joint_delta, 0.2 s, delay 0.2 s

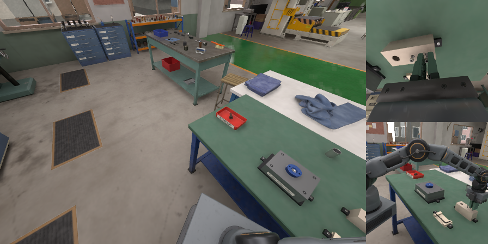R joints 59 55 59 0 66 -31, 372 -510 82, 0 1 -100, -46 -89 -1, 8. Torso joints 507. Base. Camera 10 204 684, 60 32 -73, 47 -88 0

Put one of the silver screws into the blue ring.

R487433542500525513492 B500500500
